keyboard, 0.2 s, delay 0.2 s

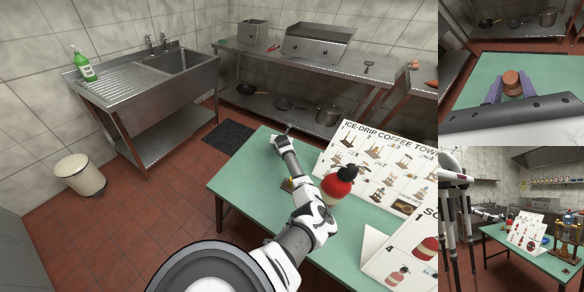R 347 654 704, 25 54 80, 96 -1 -29, 35. Base. Head -7 46. Camera 1474, 0 72 70, 100 0 0

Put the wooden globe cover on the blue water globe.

> d1 r44 w1 x34
